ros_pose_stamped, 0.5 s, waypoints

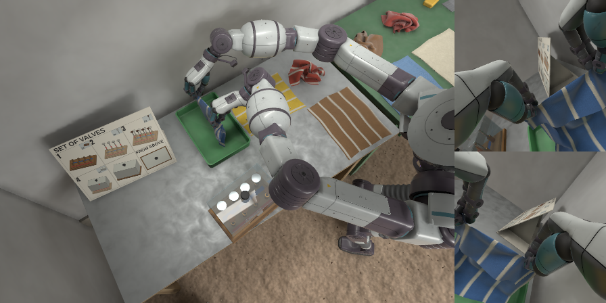R 1014 -156 198, 14 19 -97, 61 76 24, 0, tips 21 47 153, 26 66 155, 6 62 155. L 890 -47 200, 28 26 -92, -69 -62 -38, 0, tips 20 -49 154, 31 -64 156, 6 -62 154. Base. Camera 611 533 1268, 17 -39 -91, -96 -27 -6
right_pose: {position: {x: 1.0142, y: -0.1560, z: 0.1985}, orientation: {x: 0.330, y: 0.936, z: 0.114, w: 0.034}}
right_gripper: {position: 0.0000}
right_thumb: {thumb_x: 0.0206, thumb_y: 0.0471, thumb_z: 0.1535}
right_index: {index_x: 0.0259, index_y: 0.0656, index_z: 0.1546}
right_middle: {middle_x: 0.0060, middle_y: 0.0620, middle_z: 0.1546}
left_pose: {position: {x: 0.8903, y: -0.0469, z: 0.1999}, orientation: {x: -0.897, y: 0.398, z: -0.078, w: 0.178}}
left_gripper: {position: 0.0000}
left_thumb: {thumb_x: 0.0200, thumb_y: -0.0487, thumb_z: 0.1535}
left_index: {index_x: 0.0312, index_y: -0.0643, index_z: 0.1555}
left_middle: {middle_x: 0.0063, middle_y: -0.0624, middle_z: 0.1542}
base: {forward: 0.0000, left: 0.0000, turn_left: 0.000}

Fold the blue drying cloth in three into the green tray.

right_pose: {position: {x: 1.0059, y: -0.1660, z: 0.2110}, orientation: {x: 0.330, y: 0.936, z: 0.113, w: 0.036}}
right_thumb: {thumb_x: 0.0252, thumb_y: 0.0780, thumb_z: 0.1402}
right_index: {index_x: 0.0290, index_y: 0.0449, index_z: 0.1451}
right_middle: {middle_x: 0.0066, middle_y: 0.0512, middle_z: 0.1488}
left_pose: {position: {x: 0.8812, y: -0.0578, z: 0.2133}, orientation: {x: -0.896, y: 0.397, z: -0.083, w: 0.182}}
left_thumb: {thumb_x: 0.0247, thumb_y: -0.0801, thumb_z: 0.1401}
left_index: {index_x: 0.0280, index_y: -0.0414, index_z: 0.1454}
left_middle: {middle_x: 0.0067, middle_y: -0.0533, middle_z: 0.1492}
base: {forward: -0.0001, left: 0.0003, turn_left: 0.000}
